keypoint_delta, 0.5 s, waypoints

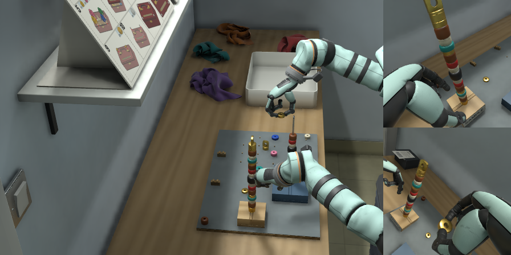R 214 884 1418, 5 97 -25, -100 3 -9, 8, tips 15 24 90, 15 52 92, 5 37 53. L 164 1004 1250, 15 89 43, 95 -1 -32, 27, tips 13 -12 104, 13 -67 106, 5 -36 62. Base. Camera 1176, -3 54 84, 100 5 0

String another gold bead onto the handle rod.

R546501523486499496502498498t500503498i501495497m500500500 L500500501504500498495500501t500500500i500500499m500500500 B500500500
